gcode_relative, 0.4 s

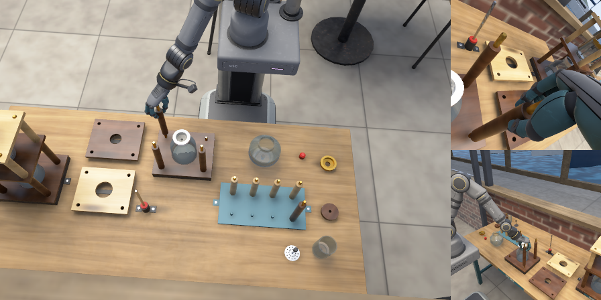R 391 -276 200, 2 0 -100, 64 -77 1, 16, tips 13 23 105, 18 52 106, 3 52 105. Base. Camera 1012 -47 1206, -45 0 -90, -6 100 3

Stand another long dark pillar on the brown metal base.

G91 G1 X0.6 Y0.6 Z-9.8 A-0.2 B-0.5 C0.0 S0.8
